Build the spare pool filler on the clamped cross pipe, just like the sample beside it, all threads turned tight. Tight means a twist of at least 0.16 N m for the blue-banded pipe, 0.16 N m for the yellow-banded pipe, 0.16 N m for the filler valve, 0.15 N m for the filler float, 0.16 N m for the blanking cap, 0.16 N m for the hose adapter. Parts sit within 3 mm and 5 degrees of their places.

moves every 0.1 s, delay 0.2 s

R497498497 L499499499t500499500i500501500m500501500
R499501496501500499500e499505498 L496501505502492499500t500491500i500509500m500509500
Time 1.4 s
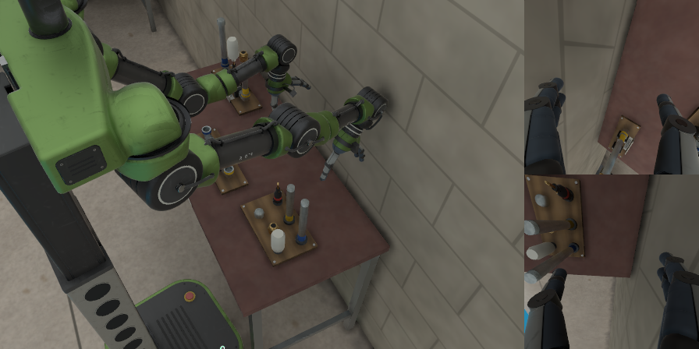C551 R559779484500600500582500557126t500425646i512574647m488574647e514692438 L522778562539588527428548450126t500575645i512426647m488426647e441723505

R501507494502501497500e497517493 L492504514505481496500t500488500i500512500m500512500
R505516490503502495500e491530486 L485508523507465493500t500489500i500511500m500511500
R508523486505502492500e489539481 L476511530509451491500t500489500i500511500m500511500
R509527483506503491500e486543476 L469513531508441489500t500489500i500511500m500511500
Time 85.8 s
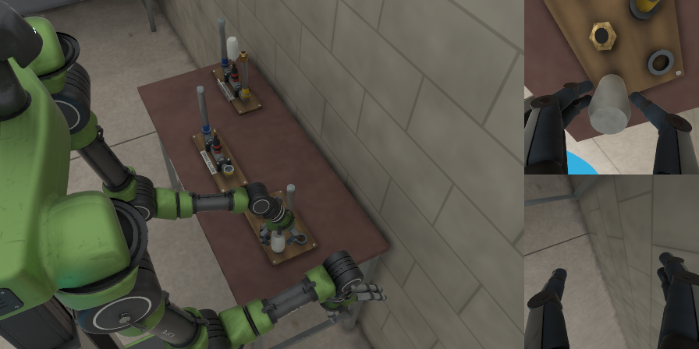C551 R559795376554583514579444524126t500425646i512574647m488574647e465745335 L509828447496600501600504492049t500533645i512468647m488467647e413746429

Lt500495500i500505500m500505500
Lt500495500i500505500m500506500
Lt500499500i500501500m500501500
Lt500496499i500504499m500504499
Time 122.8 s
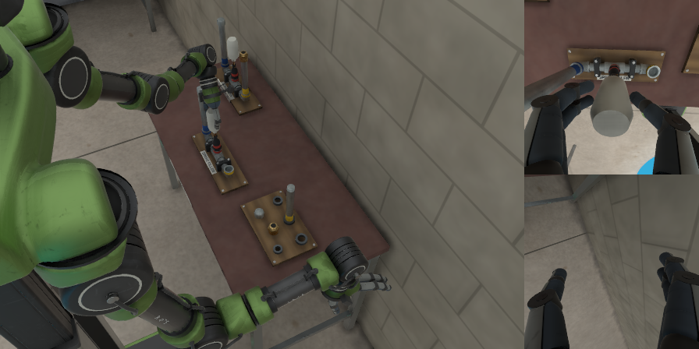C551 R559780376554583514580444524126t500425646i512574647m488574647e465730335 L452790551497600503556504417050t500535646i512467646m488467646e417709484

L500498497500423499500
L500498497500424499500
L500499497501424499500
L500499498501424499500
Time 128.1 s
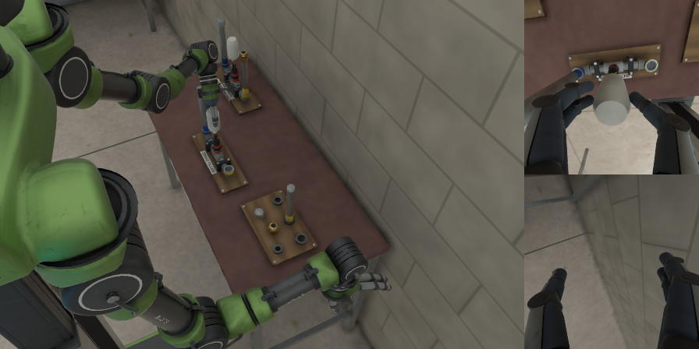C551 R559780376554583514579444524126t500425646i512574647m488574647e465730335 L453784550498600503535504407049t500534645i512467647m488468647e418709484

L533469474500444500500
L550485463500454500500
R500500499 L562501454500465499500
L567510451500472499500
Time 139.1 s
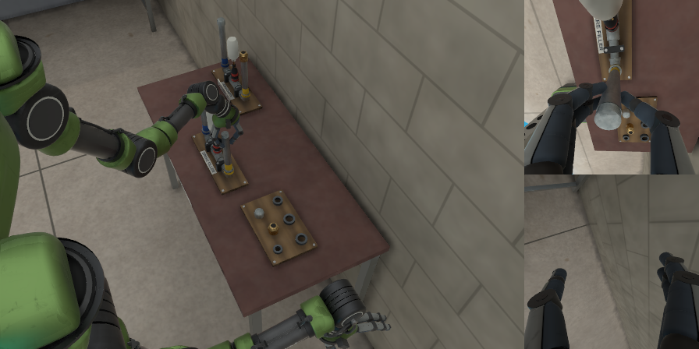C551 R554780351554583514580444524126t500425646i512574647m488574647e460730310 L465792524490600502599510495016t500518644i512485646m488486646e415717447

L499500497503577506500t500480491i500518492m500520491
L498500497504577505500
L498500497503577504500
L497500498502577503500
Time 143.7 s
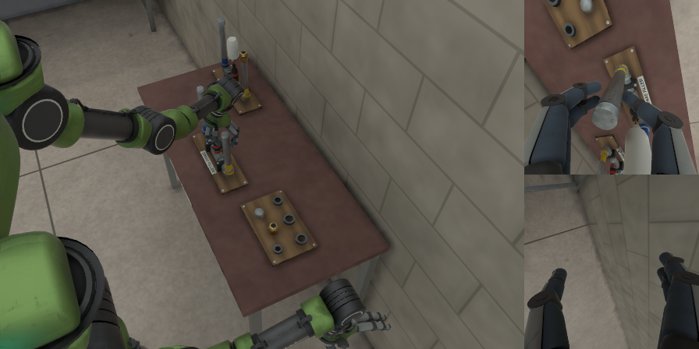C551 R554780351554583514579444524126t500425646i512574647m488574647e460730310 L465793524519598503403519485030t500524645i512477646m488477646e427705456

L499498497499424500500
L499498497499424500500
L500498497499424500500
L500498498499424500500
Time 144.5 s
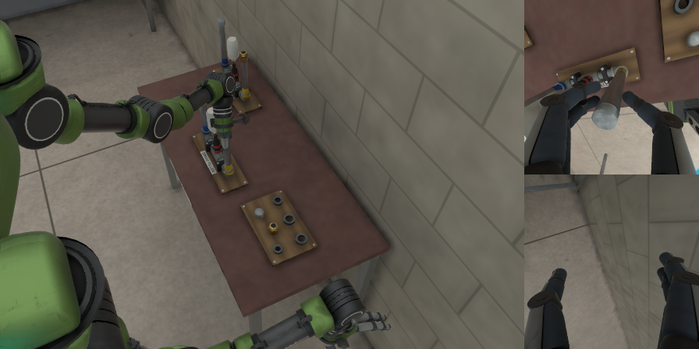C551 R554780351554583514579444524126t500425646i512574647m488574647e460730310 L465793524495598518526519405030t500524645i512477646m488477646e423705458

L501498499499424499500
L501498499500423499500
L500499500500423499500
L500499499500424499500
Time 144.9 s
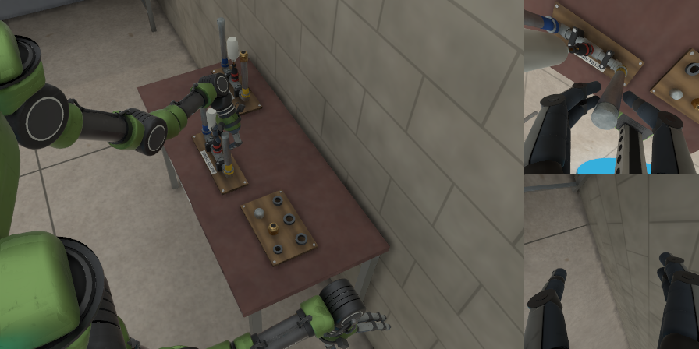C551 R554780351554583514579444524126t500425646i512574647m488574647e460730310 L465792524483598508588518457030t500524645i512477646m488477646e419712452

L500499499500424499500
L500499499500429499500
L500499500501438499500
L500499500501454499500
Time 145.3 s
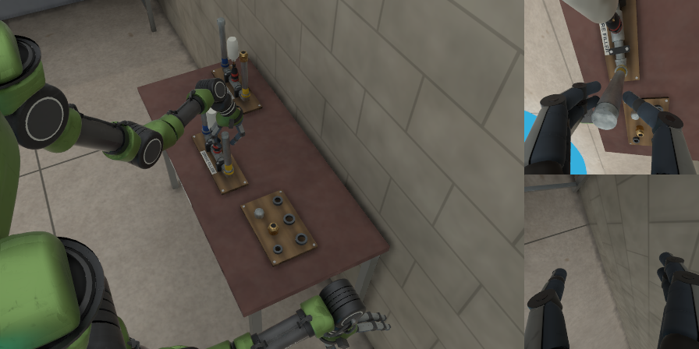C551 R554780351554583514579444524126t500425646i512574647m488574647e460730310 L465793524483598492591519538030t500524645i512477646m488477646e417716447

L500498500501473499500
L501498499
L500499498
hold
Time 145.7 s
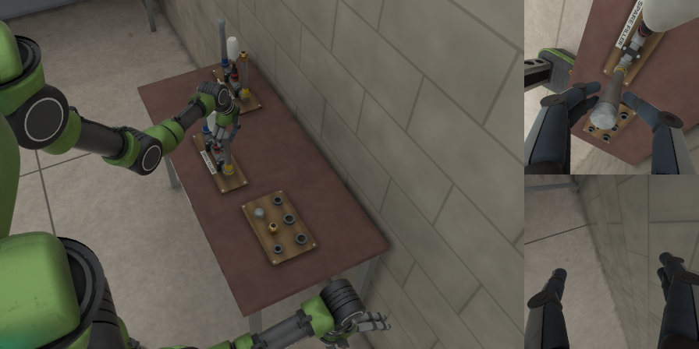C551 R554780351554583514579444524126t500425646i512574647m488574647e460730310 L465792525489598486562517576030t500524645i512477646m488477646e417717445

hold
Lt500497500i500504500m500504500
Lt500496500i500505500
Lt500496500m500505500
Lt500496500i500505500m500505500
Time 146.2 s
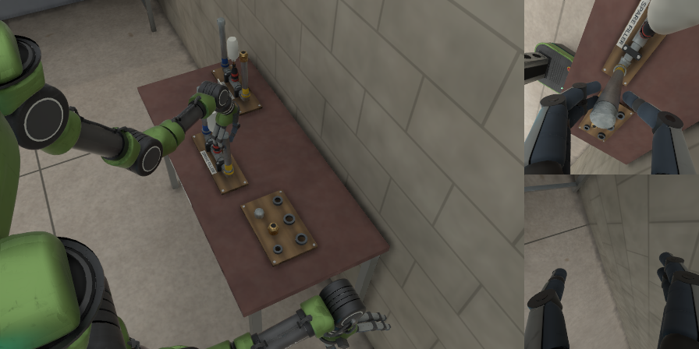C551 R554780351554583514579444524126t500425646i512574647m488574647e460730310 L465792524490598486561517577028t500523645i512478647m488478646e418717445

Lt500498500i500505500m500505500
L499499498500502500500t500501500i500505500m500505500
L500499498500514500500t500495499i500503499m500503499
L500499498500529501500t500485494i500510496m500509496
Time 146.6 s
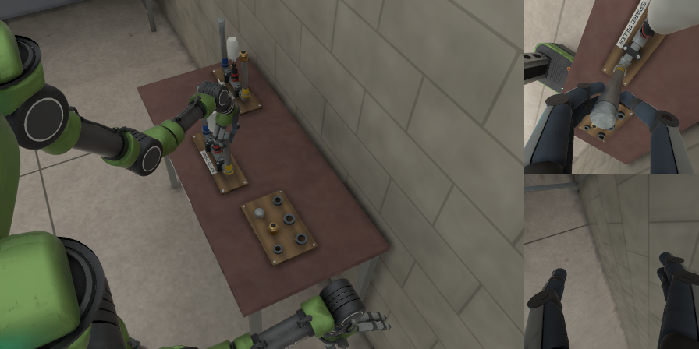C551 R554780351554583514579444524126t500425646i512574647m488574647e460730310 L465792524490598486561517577021t500520646i512483647m488483647e417717445

L500499498500548501500t500476489i500516493m500515493
L500499497500562501500t500475488i500518492m500517493
L500499497500571500500i500518492m500517493
L499498496500575499500
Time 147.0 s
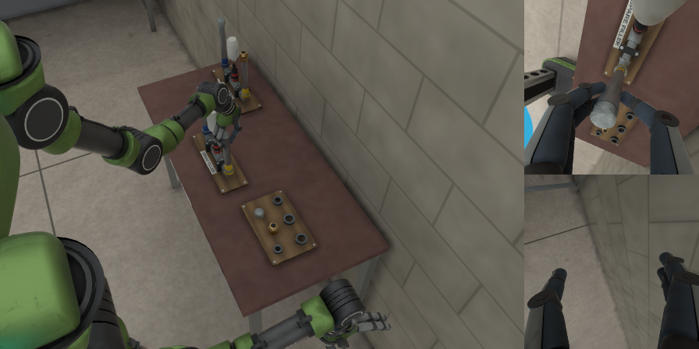C551 R554780351554583514580444524126t500425646i512574647m488574647e460730310 L465793524484598490583519552017t500518644i512484646m488485646e418716447

L499498496500576499500
L498498497499577499500
L498498497499577499500
L498498497499577500500
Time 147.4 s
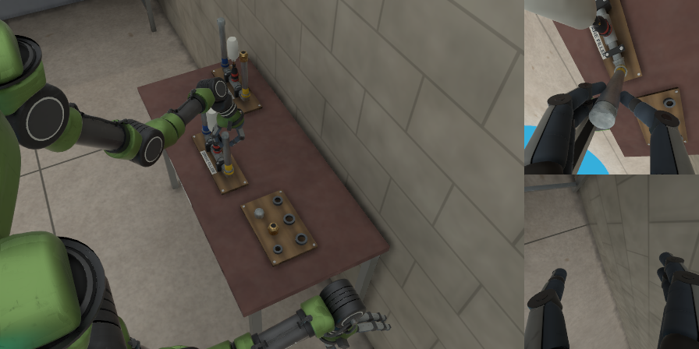C551 R554780351554583514580444524126t500425646i512574647m488574647e460730310 L465793524482598505595519475017t500518644i512484646m488485646e419712452

L498498498499576500500
L497498498499576500500
L497498499499576500500
L497498499500577501500
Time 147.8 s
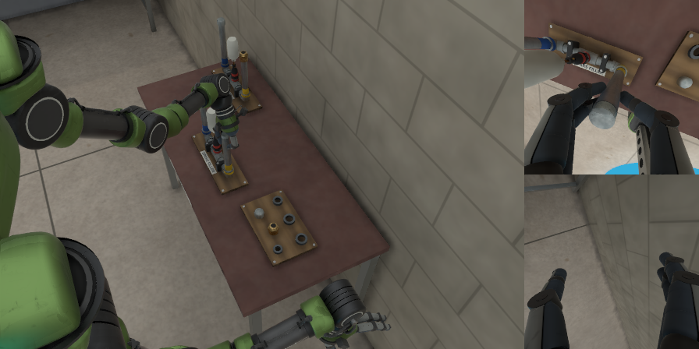C551 R554780351554583514579444524126t500425646i512574647m488574647e460730310 L465793524492598517544519412016t500518644i512484646m488485646e423705458

L497498499500577501500
L498498500500577501500
L498498500500577501500
L498498500500577501500
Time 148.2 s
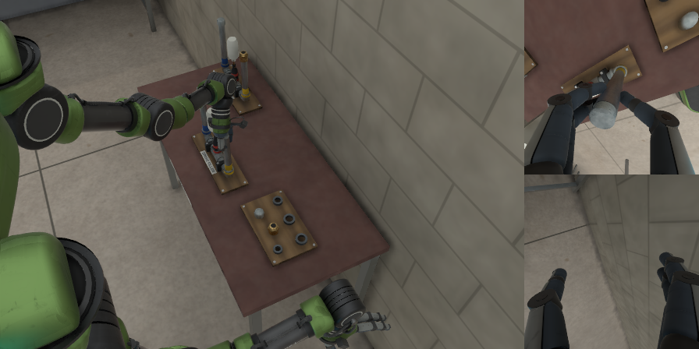C551 R554780351554583514579444524126t500425646i512574647m488574647e460730310 L464793524508598517464519409016t500518644i512484646m488485646e427701461

L499498500501577501500
L499498501501576501500
L500498501501576501500
L500498501501577501500
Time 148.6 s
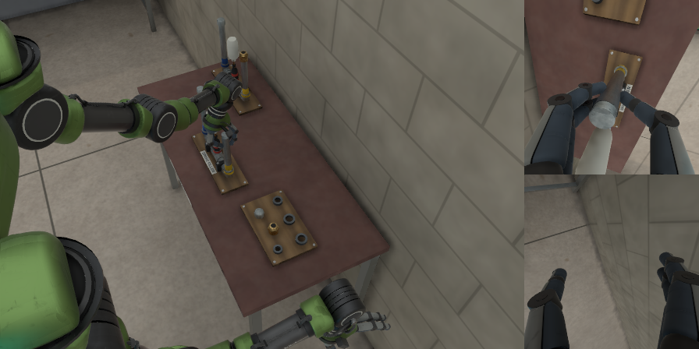C551 R554780351554583514579444524126t500425646i512574647m488574647e460730310 L464793524518598506408519466016t500518644i512484646m488485646e428704457

L500498500501577501500
L501498500502577500500
L501498499502577500500
L501498499502577500500
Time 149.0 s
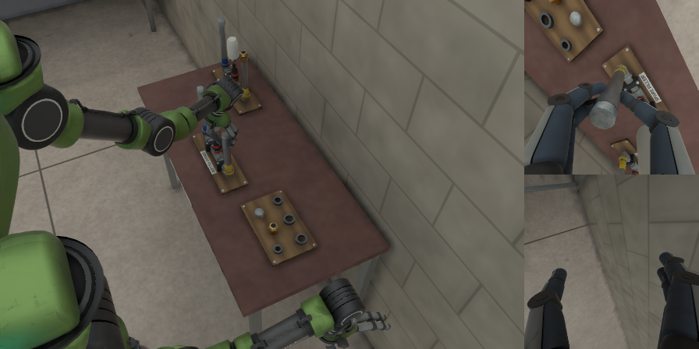C551 R554780351554583514579444524126t500425646i512574647m488574647e460730310 L464793524516598490414519547016t500518644i512484646m488485646e425710451

L501498499502577500500
L501498498501575500500
L501498498501567499500
L501498498501556499500
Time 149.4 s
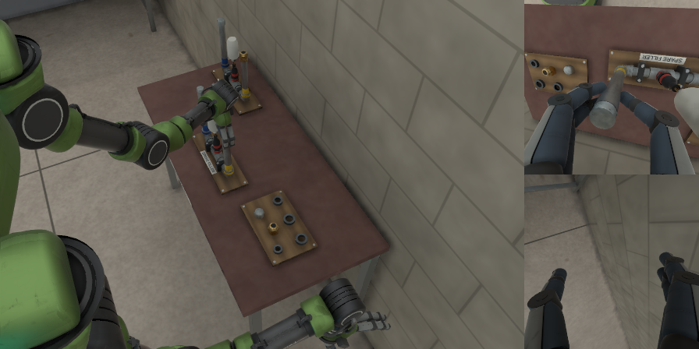C551 R554780351554583514580444524126t500425646i512574647m488574647e460730310 L465793524502598481488519597016t500518644i512484646m488485646e421716446

L500498498502537499500
hold
hold
hold
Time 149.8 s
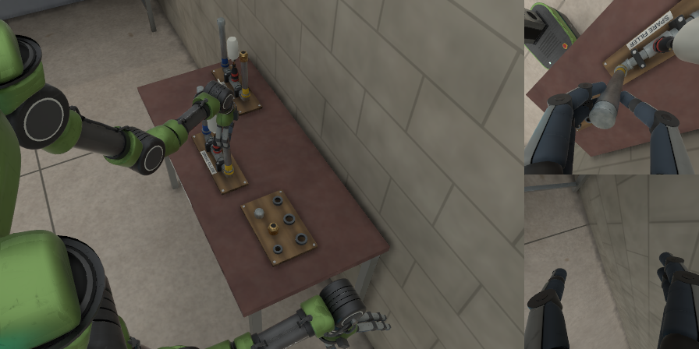C551 R554780351554583514580444524126t500425646i512574647m488574647e460730310 L465793524493598483535518592016t500518644i512484646m488485646e419717444

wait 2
Lt500488496i500510497m500509497
L499498498500498500500t500501500i500501500m500501500
L499498498500486500500t500501500i500499500m500499500
L498498499499471500500t500502500i500497500m500497500
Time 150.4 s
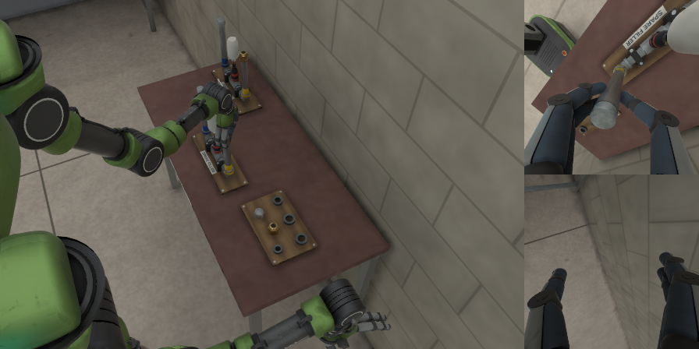C551 R554780351554583514580444524126t500425646i512574647m488574647e460730310 L465793524493598484538517591017t500519644i512484646m488485646e418717444

L498499499499452500500t500502500i500496500m500496500
L498499499500438500500
L498499499501429500500t500501500
L498498498501425500500t500501499
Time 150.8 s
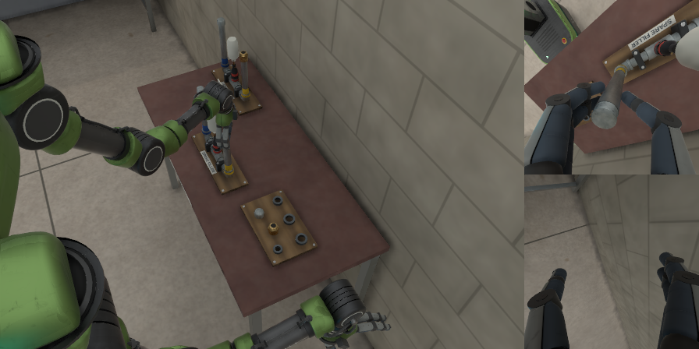C551 R554780351554583514579444524126t500425646i512574647m488574647e460730310 L464793524499598481505519598024t500523645i512481647m488482646e420716445

L498498499501424500500
L498498499501423501500
L498499498500424501500i500498500m500498500
L499498498500424501500t500500501i500497500m500497500
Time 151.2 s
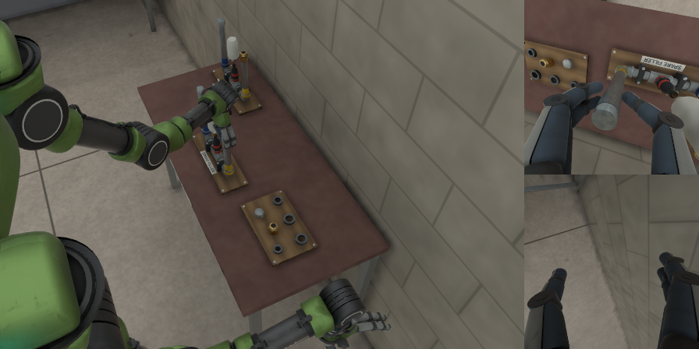C551 R554780351554583514579444524126t500425646i512574647m488574647e460730310 L464793524513598486432519571027t500524644i512480647m488481646e424712449

L499498498500424501500m500497500
L499498498500424501500
L498498497500424501500t500500501m500498500
L499498497500424501500
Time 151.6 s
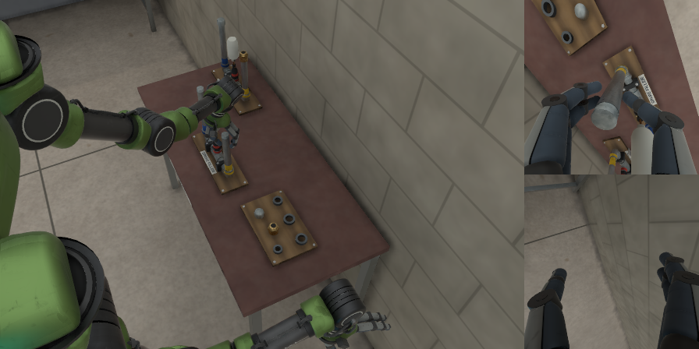C551 R554780351554583514579444524126t500425646i512574647m488574647e460730310 L465793524519598501402519496029t500524645i512477647m488478646e428705456

L499498496499424500500
L500498497499424500500
L500498497499424500500
L499498497499423500500
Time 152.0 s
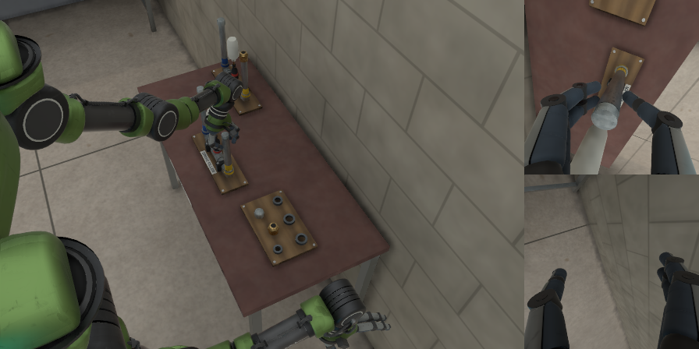C551 R554780351554583514579444524126t500425646i512574647m488574647e460730310 L465793524512598515438519424030t500524646i512477647m488476646e428700461

L500498497499423500500
L500498497500424500500
L500498498500424499500
L500499499500424499500
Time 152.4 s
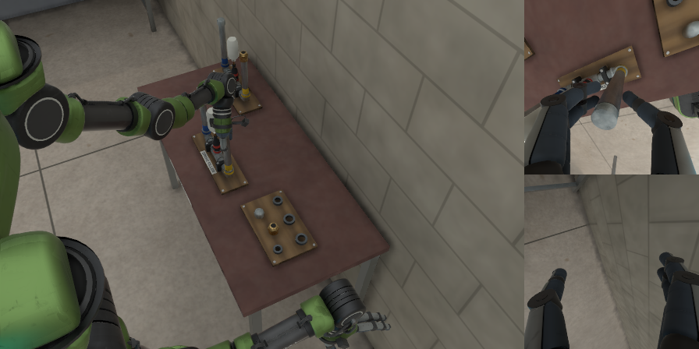C551 R554780351554583514579444524126t500425646i512574647m488574647e460730310 L465793524497598518516518403030t500524646i512477647m488476646e424704459

L500499499500424499500
L501499499500424499500
L500499499500424499500
L500498499500424499500
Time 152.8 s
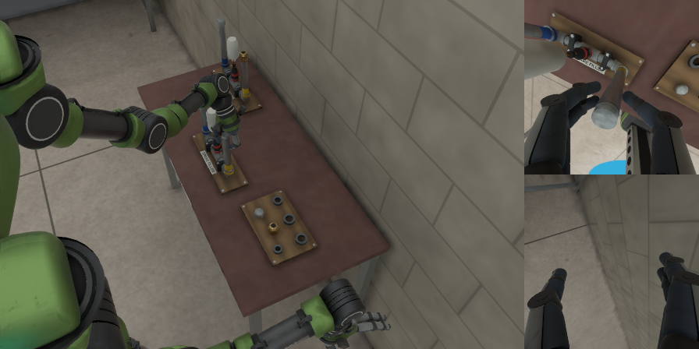C551 R554780351554583514579444524126t500425646i512574647m488574647e460730310 L465793524484598510583519448030t500524646i512477647m488476646e420711453

L500498499500424499500
L500498500501425499500
L500499500501433499500
L501499500501445499500
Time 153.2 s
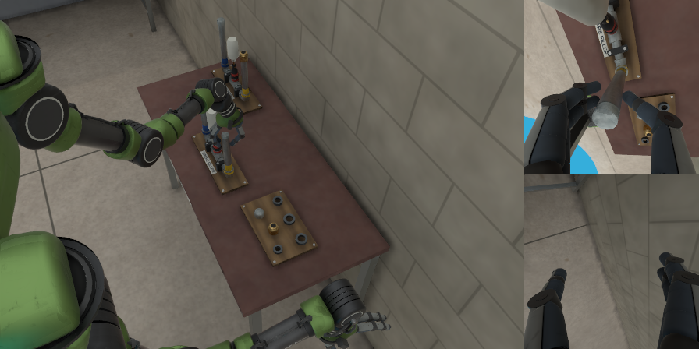C551 R554780351554583514579444524126t500425646i512574647m488574647e460730310 L464793524482598494594519527031t500524646i512477647m488476646e418716447

L501499499501464499500
hold
hold
L499499498500498500500
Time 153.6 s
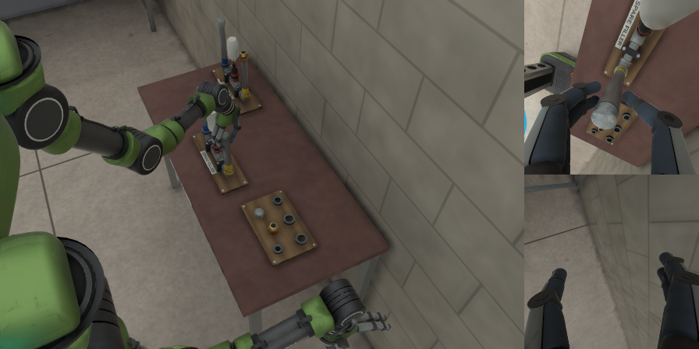C551 R554780351554583514579444524126t500425646i512574647m488574647e460730310 L465793524489598486564518575031t500524646i512477647m488476646e418717445

hold
hold
Lt500494500i500505500m500504500
hold
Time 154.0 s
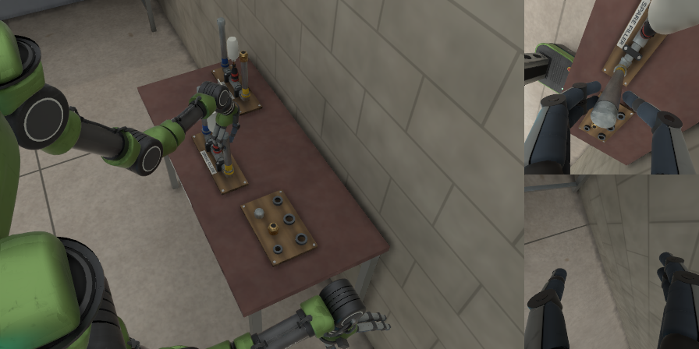C551 R554780351554583514579444524126t500425646i512574647m488574647e460730310 L465793524489598486561518577031t500524646i512477647m488476646e418717445

Lt500494500i500505500m500504500
Lt500500499i500505500m500504500
Li500505500m500504500
L499499498500502500500i500505500m500504500
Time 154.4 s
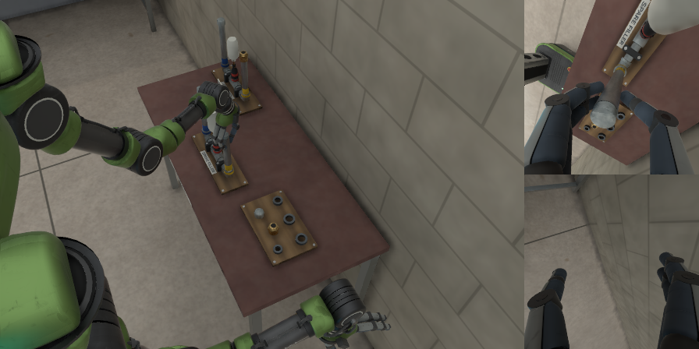C551 R554780351554583514579444524126t500425646i512574647m488574647e460730310 L465793524489598486561518577022t500521646i512482647m488481646e418717445

L500499498500514500500i500500499m500504500
L500499498500529500500m500505500
L500500498500548500500i500502499m500500499
L500500498500562500500t500490497i500510497m500505498
L500499498500571500500t500481493i500516495m500511495
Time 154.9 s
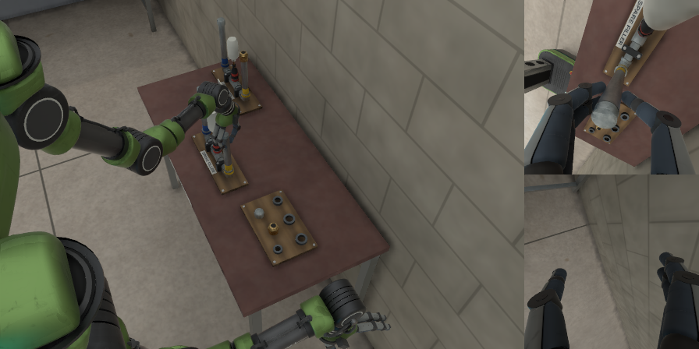C551 R554780351554583514579444524126t500425646i512574647m488574647e460730310 L465793524485598489579519559021t500522645i512483646m488485647e417717446

L500499497500575499500t500479491i500516494m500514495
L500499497500576499500t500478490i500517493m500515494
L499498497500576499500t500476489i500519492m500516493
L499498497500576499500t500477490
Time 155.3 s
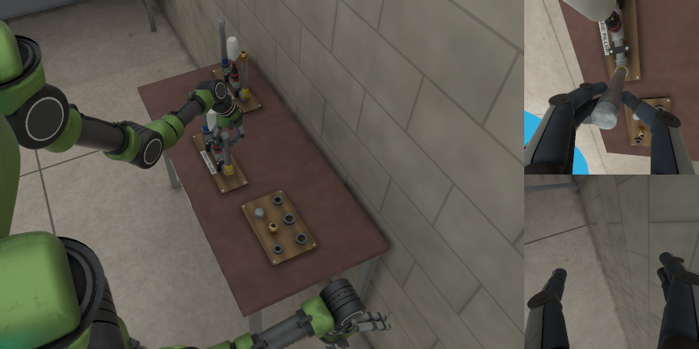C551 R554780351554583514580444524126t500425646i512574647m488574647e460730310 L465793524481598501598519495017t500520644i512486646m488486646e419713451

L498498497499576499500
L498498497499577500500
L498498498499577500500
L498498498499576500500
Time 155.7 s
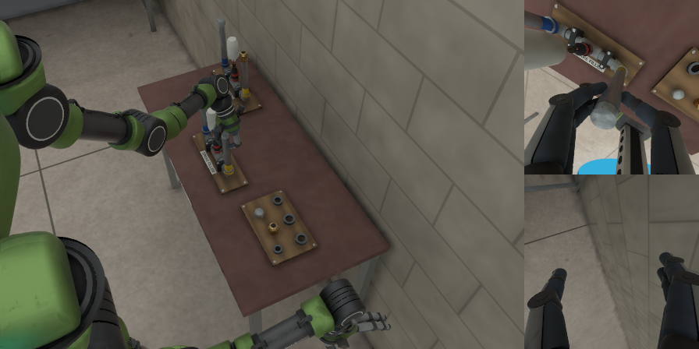C551 R554780351554583514579444524126t500425646i512574647m488574647e460730310 L465793524490598516553519417017t500520644i512486646m488487645e422707457

L498498498499576500500
L497498498499576500500
L497498498500576501500
L498498499500576501500
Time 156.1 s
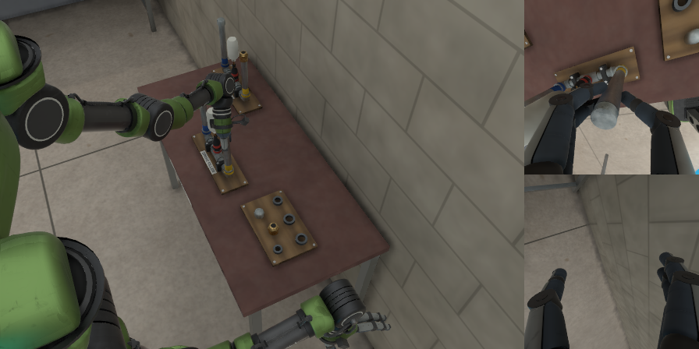C551 R554780351554583514579444524126t500425646i512574647m488574647e460730310 L464793524503598518484518403017t500520644i512486646m488487645e427700462

L498498499500576501500
L498498499500576501500
L498498499500577501500
L498498500500577501500
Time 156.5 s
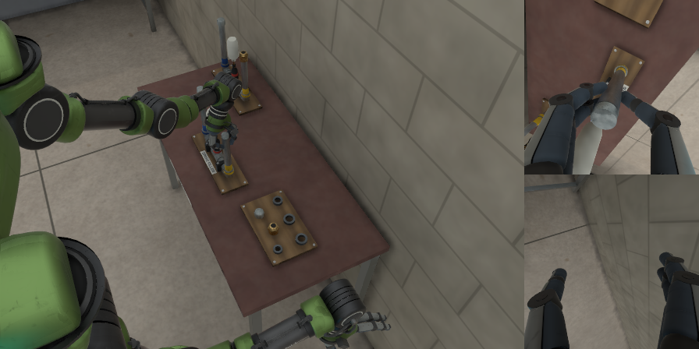C551 R554780351554583514580444524126t500425646i512574647m488574647e460730310 L464793524516598510417519448017t500520644i512486646m488487645e428702459

L499498500500577501500
L499498500500576500500
L499498500501576500500i500520491m500515494
L499498499501576500500
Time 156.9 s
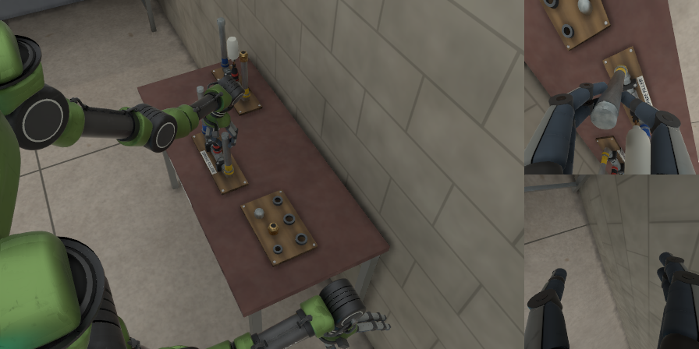C551 R554780351554583514580444524126t500425646i512574647m488574647e460730310 L465794524517598492409519538017t500520644i512486646m488486645e426709453

L500498499501576500500
L500498499501576500500
L500498499501575500500
L500498499501567499500
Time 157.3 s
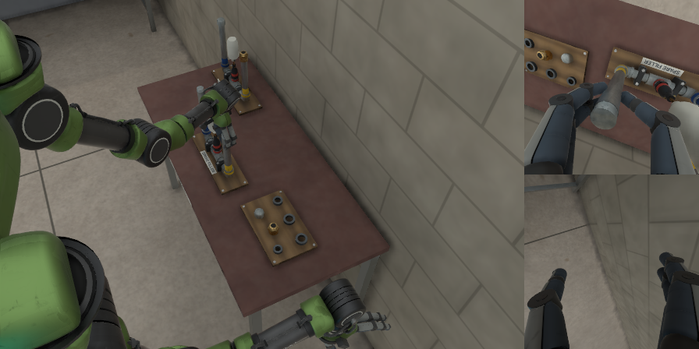C551 R554780351554583514580444524126t500425646i512574647m488574647e460730310 L465794524508598483459519589017t500520644i512486646m488486646e422715447

L500498499501555499500
L500498499501536499500
hold
hold
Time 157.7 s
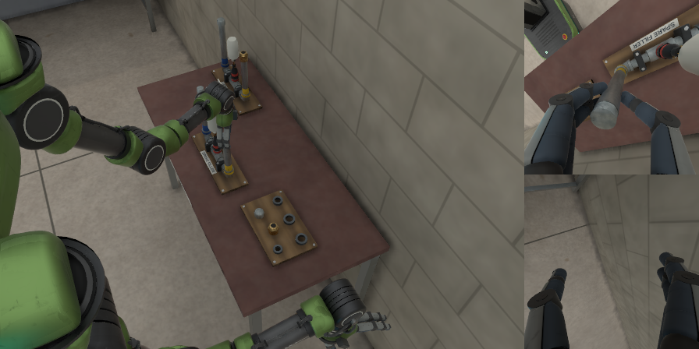C551 R554780351554583514580444524126t500425646i512574647m488574647e460730310 L465794524494598483532518593017t500520644i512486646m488486646e419717445

hold
hold
hold
Lt500489496i500511496m500508497
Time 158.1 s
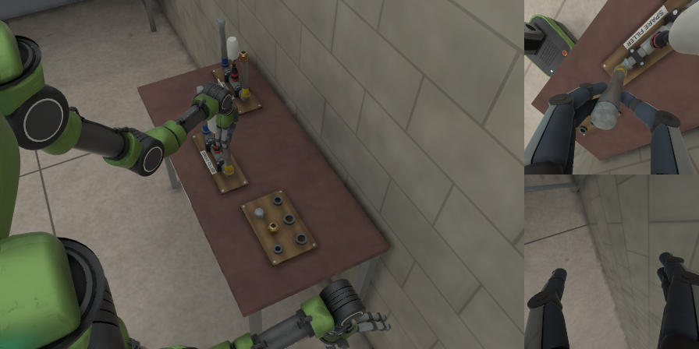C551 R554780351554583514580444524126t500425646i512574647m488574647e460730310 L465794524493598484538518591017t500520644i512485646m488486646e418717445

L499498499500498500500t500501500i500501500m500501500
L498498499500486500500t500502500i500499500m500499500
L498498499500470500500t500503500i500498500m500498500
L498499499499451500500t500503500i500497500m500497500
L498499499499437500500i500497500
L498499498500429500500t500501500m500499499
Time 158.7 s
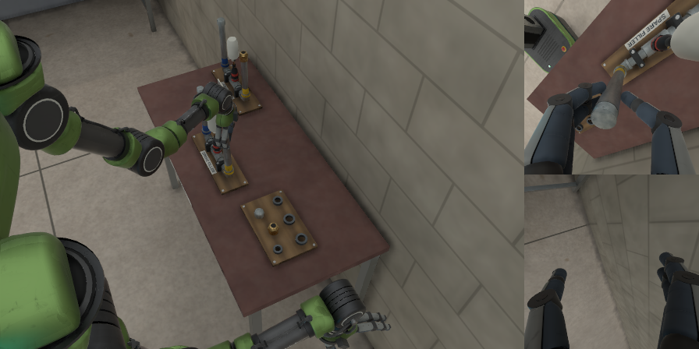C551 R554780351554583514579444524126t500425646i512574647m488574647e460730310 L464793524496598483521518596022t500522644i512484646m488483646e419717445

L498499498501425500500t500498500
L498498498501424501500t500498500i500497500m500497500
L498498499501423501500t500499501i500496500m500496501
L498498498501423501500t500501501
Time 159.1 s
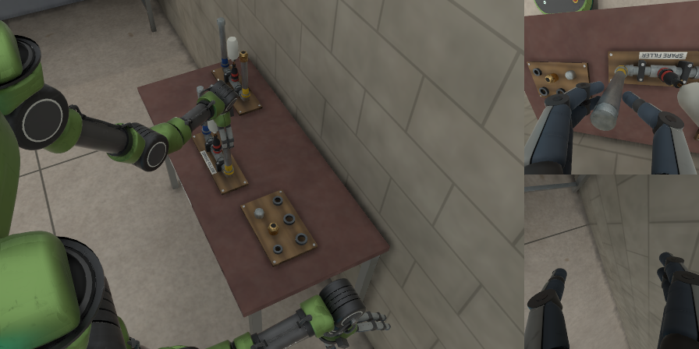C551 R554780351554583514579444524126t500425646i512574647m488574647e460730310 L464793524510598484448519583025t500523645i512481647m488482646e423713448

L498499498500424501500
L499498497500424501500
L499498497500424501500t500501500i500499500m500499500
L499498497500424501500
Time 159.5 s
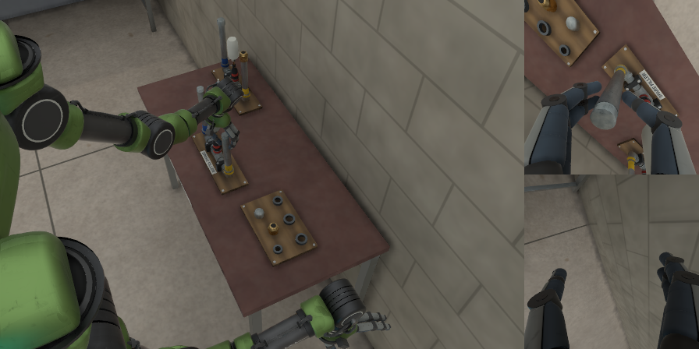C551 R554780351554583514579444524126t500425646i512574647m488574647e460730310 L464794524518598497403519516029t500523645i512477647m488478647e427706455

L499498497500424500500m500499500
L499498497500424500500m500499500
L499498497499424500500
L499498497499424500500
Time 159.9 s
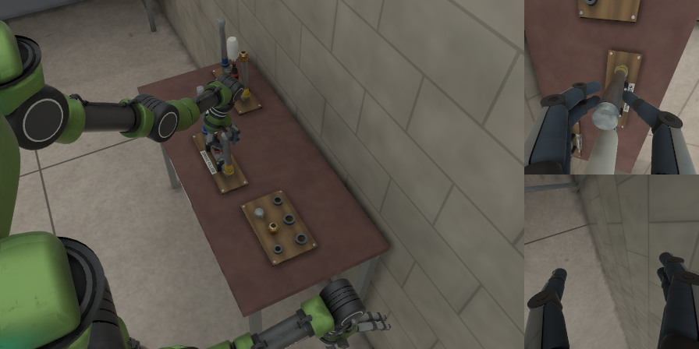C551 R554780351554583514579444524126t500425646i512574647m488574647e460730310 L465794524514598512424519438030t500524645i512477647m488477647e429700461

L499498497499424500500
L500498497500424500500
L501498497500424500500
L501498498500423499500
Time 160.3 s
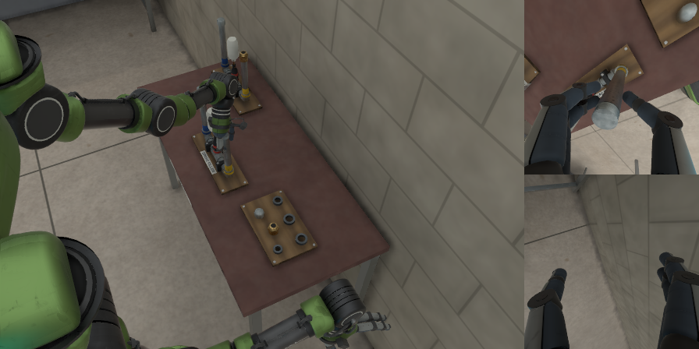C551 R554780351554583514579444524126t500425646i512574647m488574647e460730310 L465793524501598519495519402031t500524645i512477647m488477647e426702461

L500498498500423499500
L500499499500424499500
L500499499500424499500
L500499499500424499500
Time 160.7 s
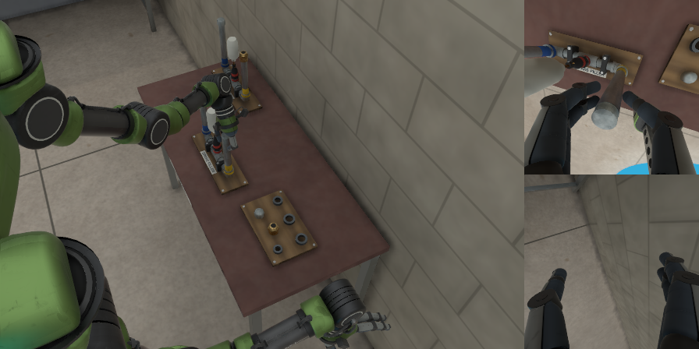C551 R554780351554583514579444524126t500425646i512574647m488574647e460730310 L465793524486598513571519432031t500524645i512477647m488477647e421709455

L500499499500424499500
L500499499500424499500
L500499500501426499500
L500499500501433499500
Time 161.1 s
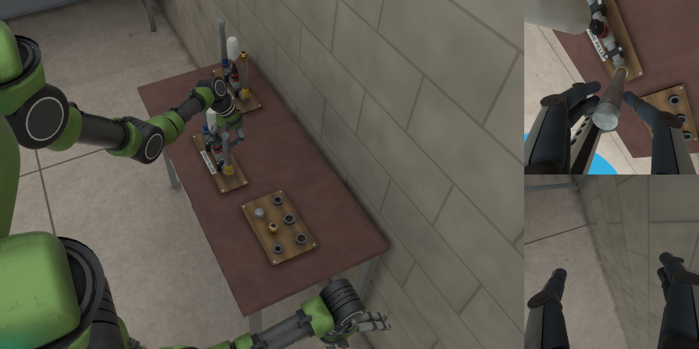C551 R554780351554583514579444524126t500425646i512574647m488574647e460730310 L464793524481598498598519508031t500524645i512477647m488477647e418715449

L501498500501445499500
L501498499501463499500
hold
L500499499
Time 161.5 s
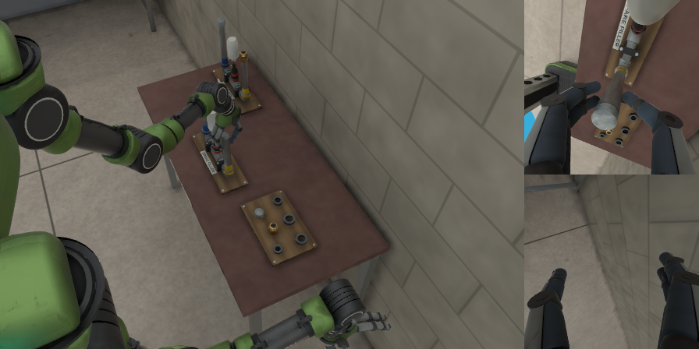C551 R554780351554583514579444524126t500425646i512574647m488574647e460730310 L465793524488598486566518573031t500524645i512477647m488477647e418717445

hold
hold
hold
Lt500495500i500505500m500505500
